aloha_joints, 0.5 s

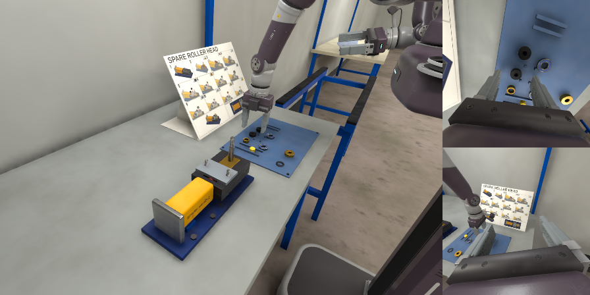R joints 60 14 60 133 -71 -86 138, 325 -224 317, 94 26 -22, 31 -92 25, 94. L joints -18 79 -6 84 0 23 114, 494 44 43, 0 0 -100, -100 -10 0, 63. Torso joints 902. Base. Camera 174 766 448, 45 -71 -54, -82 -56 6
[-0.321, 1.376, -0.100, 1.467, -0.006, 0.395, 1.996, 0.67, 1.043, 0.249, 1.054, 2.323, -1.241, -1.499, 2.410, 1.00, 0.902, 0.000, 0.000, 0.000]

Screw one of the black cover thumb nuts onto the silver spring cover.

[-0.318, 1.378, -0.100, 1.464, -0.004, 0.393, 1.992, 0.66, 1.043, 0.249, 1.054, 2.323, -1.241, -1.499, 2.410, 1.00, 0.902, 0.000, 0.000, 0.000]
